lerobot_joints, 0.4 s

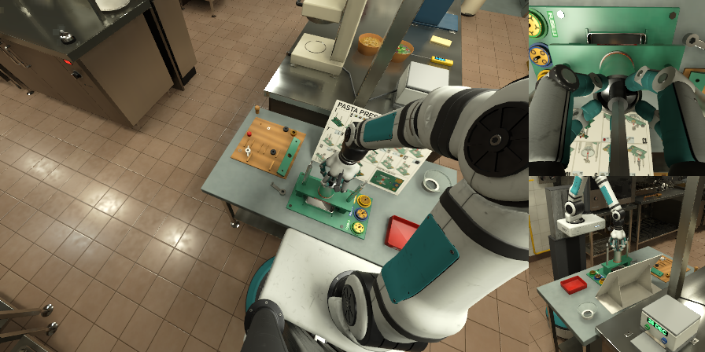R joints -18 15 130 1 35 -20, 429 126 199, -1 1 -100, 80 60 -1, 42, tips 0 -29 146, 27 -9 146, 18 25 146, -16 23 145, -25 -8 145. Torso joints 722. Base. Camera 0 214 890, 43 19 -88, 41 -91 0
{"j1.pos": -18.3, "j2.pos": 14.9, "j3.pos": 130.3, "j4.pos": 1.3, "j5.pos": 35.3, "j6.pos": -19.8, "grip.pos": 27, "thumb_x.pos": 0.0, "thumb_y.pos": -28.8, "thumb_z.pos": 145.8, "index_x.pos": 27.4, "index_y.pos": -8.9, "index_z.pos": 145.9, "middle_x.pos": 18.0, "middle_y.pos": 24.9, "middle_z.pos": 145.6, "ring_x.pos": -16.1, "ring_y.pos": 22.5, "ring_z.pos": 145.3, "little_x.pos": -25.1, "little_y.pos": -8.2, "little_z.pos": 145.5, "t1.pos": 722.3, "forward.pos": 0.0, "left.pos": 0.0, "turn_left.pos": 0.0}

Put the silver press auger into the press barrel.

{"j1.pos": -18.4, "j2.pos": 14.9, "j3.pos": 130.4, "j4.pos": 1.3, "j5.pos": 35.2, "j6.pos": -19.7, "grip.pos": 52, "thumb_x.pos": 0.0, "thumb_y.pos": -48.4, "thumb_z.pos": 146.4, "index_x.pos": 48.0, "index_y.pos": -15.6, "index_z.pos": 146.6, "middle_x.pos": 29.9, "middle_y.pos": 41.1, "middle_z.pos": 146.3, "ring_x.pos": -30.7, "ring_y.pos": 41.4, "ring_z.pos": 145.6, "little_x.pos": -49.0, "little_y.pos": -15.7, "little_z.pos": 145.7, "t1.pos": 722.1, "forward.pos": 0.0, "left.pos": 0.2, "turn_left.pos": 0.0}
